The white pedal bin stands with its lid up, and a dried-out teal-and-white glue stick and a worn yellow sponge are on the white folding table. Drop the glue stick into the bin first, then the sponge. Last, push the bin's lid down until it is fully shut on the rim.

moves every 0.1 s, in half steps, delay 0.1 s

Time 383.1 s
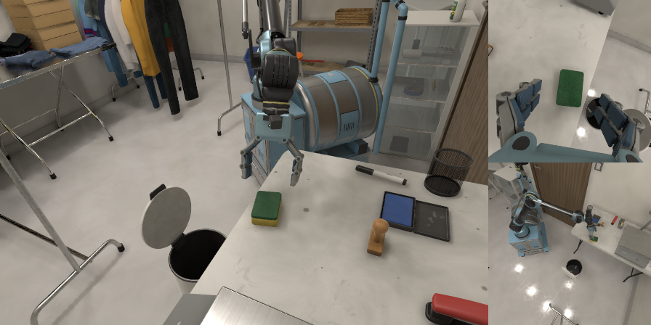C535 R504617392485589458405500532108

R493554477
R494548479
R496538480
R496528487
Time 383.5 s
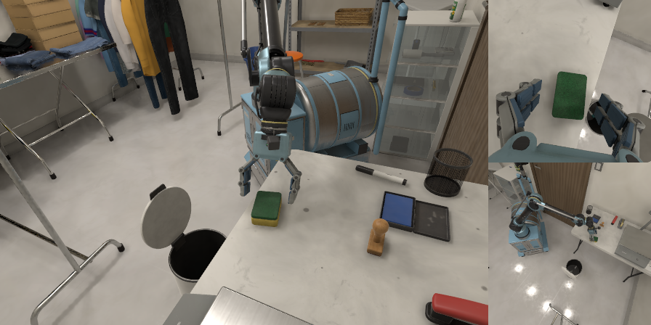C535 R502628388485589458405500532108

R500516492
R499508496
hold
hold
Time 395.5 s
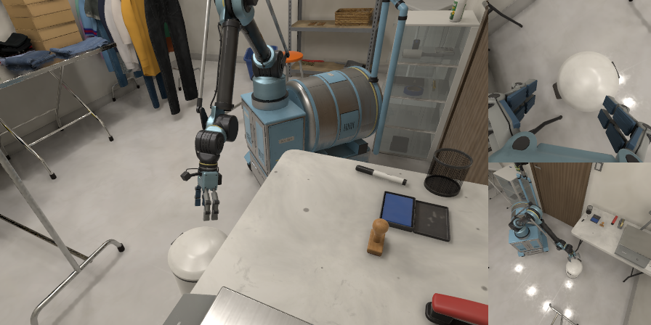C535 R448687438483591462462530588119

hold
hold
hold
hold
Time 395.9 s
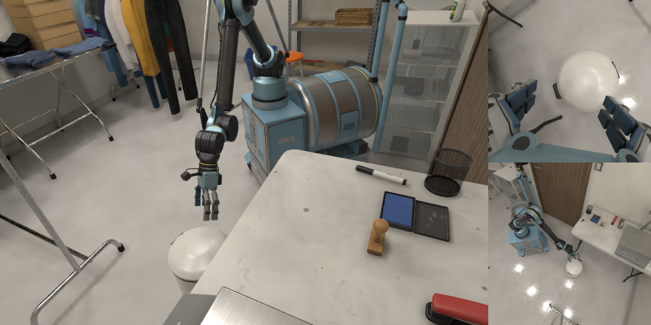C535 R448687438483591462462530588119

hold
hold
hold
hold
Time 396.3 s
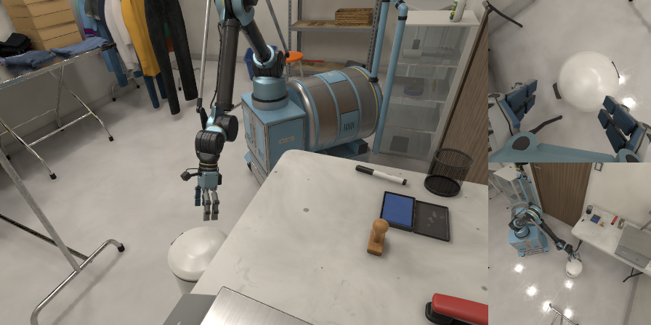C535 R448687438483591462462530588119

done
